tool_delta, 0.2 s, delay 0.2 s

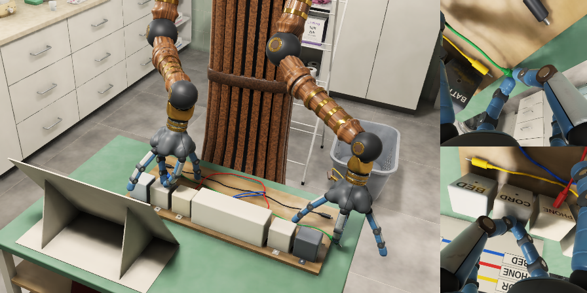R -122 898 1176, -17 98 -12, 56 0 -83, 0, tips 0 -7 179, 116 0 177, 0 7 179, -115 0 177. L 383 970 1037, -15 97 -20, 42 24 88, 1, tips 0 11 178, 127 0 171, -1 -10 176, -131 0 169. Camera 1854, 3 55 84, 100 -5 0

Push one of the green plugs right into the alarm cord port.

R503500512500500500500t500506497i500500500m500491495r500500500 L501498502487496500520t500509501i518500487m501490502r486500489
